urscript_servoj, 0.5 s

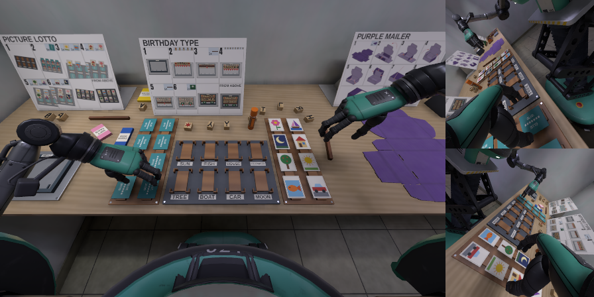R joints 21 58 5 105 100 -104 -65, 397 -333 169, 1 0 -100, 0 100 0, 69, tips 15 4 124, 24 87 125, 6 90 125, -10 40 66, -21 39 59. L joints -10 48 15 131 89 -94 -60, 299 242 82, -1 0 -100, 0 100 0, 71, tips 15 -5 124, 24 -90 126, 6 -90 125, -10 -40 66, -21 -39 60. Torso joints 252. Base. Head 0 48. Camera 127 0 493, 57 0 -82, 0 -100 0
servoj([0.3704, 1.0201, 0.0860, 1.8324, 1.7513, -1.8097, -1.1423]) # right
rq_move(70) # right
set_thumb([0.015, 0.004, 0.124]) # right
set_index([0.024, 0.087, 0.125]) # right
set_middle([0.006, 0.090, 0.125]) # right
set_ring([-0.010, 0.040, 0.066]) # right
set_little([-0.021, 0.039, 0.059]) # right
servoj([-0.1782, 0.8384, 0.2614, 2.2798, 1.5477, -1.6380, -1.0517]) # left
rq_move(67) # left
set_thumb([0.015, -0.005, 0.124]) # left
set_index([0.024, -0.090, 0.126]) # left
set_middle([0.006, -0.090, 0.125]) # left
set_ring([-0.010, -0.040, 0.066]) # left
set_little([-0.021, -0.039, 0.060]) # left
set_torso([0.252])
set_base([0.000, 0.000, 0.0000])
set_head([0.0012, 0.8456])

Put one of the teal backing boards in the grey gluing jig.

rq_move(129) # right
set_thumb([0.015, 0.014, 0.124]) # right
set_index([0.024, 0.078, 0.126]) # right
set_middle([0.007, 0.078, 0.125]) # right
set_ring([-0.010, 0.041, 0.067]) # right
servoj([-0.2030, 0.8251, 0.2413, 2.2644, 1.5122, -1.6106, -1.0871]) # left
rq_move(77) # left
set_thumb([0.015, -0.006, 0.124]) # left
set_index([0.024, -0.088, 0.126]) # left
set_middle([0.006, -0.088, 0.125]) # left
set_ring([-0.010, -0.040, 0.067]) # left
set_base([0.000, 0.000, -0.0004])
set_head([0.0013, 0.8445])
